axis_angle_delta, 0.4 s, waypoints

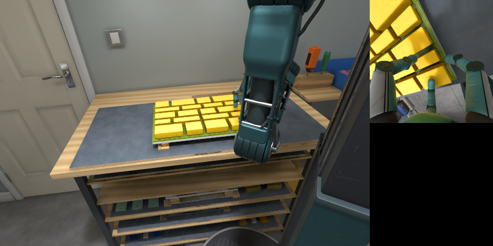R 186 -270 977, 25 -10 -96, -88 40 -27, 68, tips 0 -43 152, 37 21 153, -36 21 151. Base. Camera 12 450 1404, 44 -70 -55, -86 -50 -5

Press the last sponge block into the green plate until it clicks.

position: 0.6 -0.8 6.1; rotation: -0.99 0.16 0.06 0.6; gripper: 10.5; thumb: 0.0 -2.0 0.0; index: 1.7 1.0 0.0; middle: -1.9 1.1 0.1
base: 0.0 0.0 0.0
